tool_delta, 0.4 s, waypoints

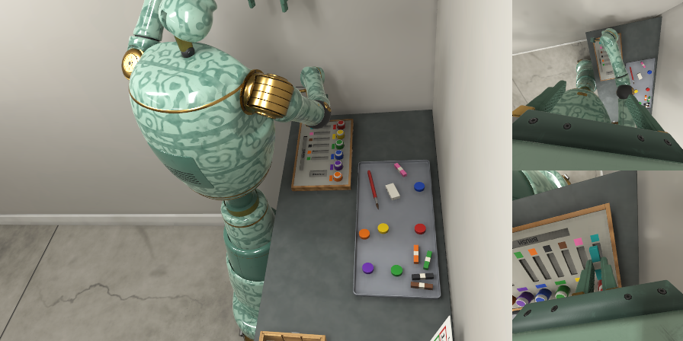R -48 1323 1466, 0 100 -1, 15 1 99, 13. L -138 752 1385, 0 100 0, 84 0 -54, 110. Base. Camera 1390, -17 72 68, 97 23 0

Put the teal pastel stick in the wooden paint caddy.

R495502500500500501495 L500500500500500500500 B500500500
